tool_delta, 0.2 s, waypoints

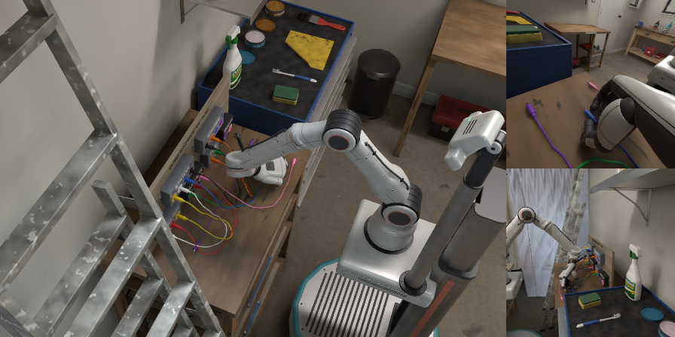R 146 1737 1342, -7 91 41, 99 -1 17, 12, tips 24 43 154, 24 91 157, 9 62 105, -14 57 94, -30 56 84. Base. Camera 1737, 4 79 61, 100 -5 0

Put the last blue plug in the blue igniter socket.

R498500506500500500500t500500500i500500500m500500500r500499500l500500500 B500500500
